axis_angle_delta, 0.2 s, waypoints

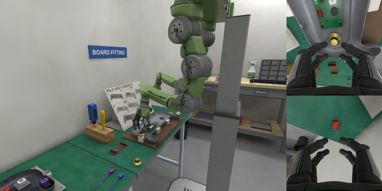R 567 -430 101, 38 -18 -91, 77 61 20, 29, tips 18 -23 147, 18 22 147, -18 22 147, -18 -22 147. L 355 151 58, 9 17 -98, -98 18 -6, 34, tips 18 25 146, 18 -25 146, -18 -25 146, -18 24 146. Base. Camera -146 925 519, 51 -82 -25, -85 -52 -1

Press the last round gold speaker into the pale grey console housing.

right position: 0.0 0.0 0.0; gripper: 2.9; thumb: 0.0 0.0 0.0; index: 0.0 0.1 0.0; middle: 0.0 0.0 0.0; ring: 0.0 0.0 0.0
left position: -0.2 2.9 2.7; rotation: -0.06 0.36 0.93 5.9; gripper: 3.4; thumb: 0.0 -0.1 -0.1; index: 0.0 0.0 0.0; middle: 0.0 0.0 0.0; ring: 0.0 0.0 0.0
base: 0.0 0.0 0.0
